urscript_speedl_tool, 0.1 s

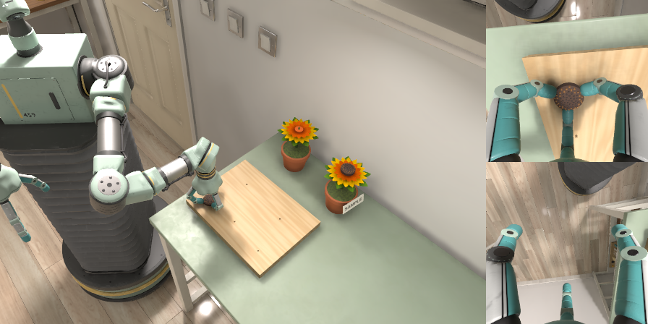R -542 764 517, 0 100 0, 100 0 3, 142, tips 0 -82 147, 71 41 147, -71 41 147. L -115 1039 740, 0 100 0, 38 0 92, 38, tips 0 30 132, 22 -13 131, -23 -12 132. Base. Camera 1066, 0 75 66, 100 0 0

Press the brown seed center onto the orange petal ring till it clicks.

speedl(in_tool([0.000, 0.000, 0.000, 0.00, 0.00, 0.00]), a=5) # right
rq_move(0) # right
set_thumb([0.000, 0.000, 0.000]) # right
set_index([0.000, 0.000, 0.000]) # right
set_middle([0.000, 0.000, 0.000]) # right
speedl(in_tool([-0.013, 0.017, -0.091, 0.00, 0.00, 0.00]), a=5) # left
rq_move(214) # left
set_thumb([0.000, 0.017, 0.008]) # left
set_index([0.020, -0.014, 0.027]) # left
set_middle([-0.008, -0.004, 0.019]) # left
set_base([0.000, 0.000, 0.00])
